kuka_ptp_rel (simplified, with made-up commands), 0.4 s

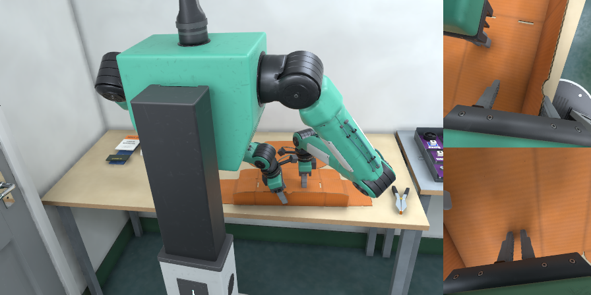R joints 15 32 -43 95 33 -85 -61, 464 -232 15, 0 0 -100, 99 17 0, 13. L joints 42 4 -101 93 23 -68 24, 344 -167 47, 25 -29 -93, -96 -22 -19, 66. Torso joints 825. Base. Camera -790 -344 925, 82 29 -50, 29 -95 -9

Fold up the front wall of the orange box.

R: PTP_REL {A1 -0.05, A2 0.03, A3 0.00, A4 0.10, A5 -0.03, A6 -0.01, A7 0.05}
R: GRIP(13.6)
L: PTP_REL {A1 0.20, A2 1.66, A3 2.40, A4 -3.67, A5 9.49, A6 14.78, A7 -8.25}
L: GRIP(64.9)
